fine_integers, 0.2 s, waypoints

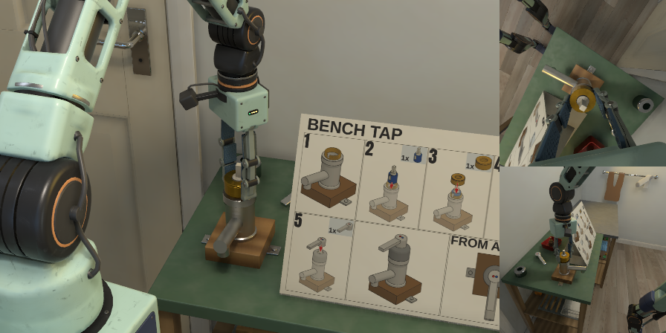R 549 2 146, -1 1 -100, 57 82 1, 51. Base. Camera -501 -497 918, 77 35 -54, 40 -91 -2
54950,216,14585,-9447,-29873,-137,5079,0,0,0

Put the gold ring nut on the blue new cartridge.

55026,80,14404,-15944,-27013,-30,4113,-15,5,-2
